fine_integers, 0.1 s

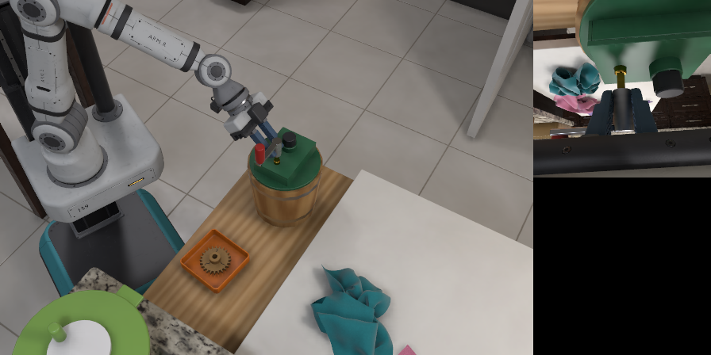R 473 375 256, 63 28 -72, -41 91 -1, 20. Camera 1208 -97 1306, -51 31 -80, 55 84 -2
47299,37452,25593,-5102,23291,1882,2025

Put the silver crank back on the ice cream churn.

47296,37448,25029,-5106,23287,1879,48
